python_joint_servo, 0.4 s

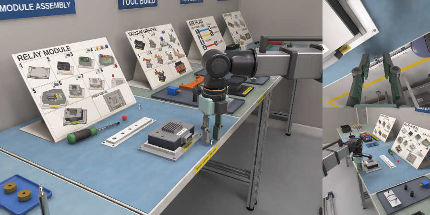R joints 53 91 76 76 0 -91 -113, 418 -488 27, 0 0 -100, -87 50 0, 27. Torso joints 611. Camera 1189 -180 446, -78 -50 -37, -53 85 -1
arm.servo_j([0.924, 1.592, 0.076, 0.076, -0.003, -1.595, -1.971])
arm.gripper.move(0.027)
torso.move(0.611)

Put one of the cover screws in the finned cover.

arm.gripper.move(0.000)
